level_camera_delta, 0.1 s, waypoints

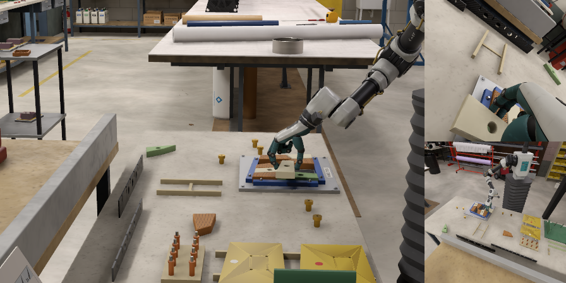R 226 617 1969, 0 100 0, -98 0 19, 45, tips 15 16 125, 24 76 125, 6 75 125, -10 40 64, -22 39 58. Base. Camera 1473, 0 27 96, 100 -1 0

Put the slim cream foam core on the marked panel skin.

R509500526501532499498t500502500i500499500m500499500r500500500l501500501 B500500500
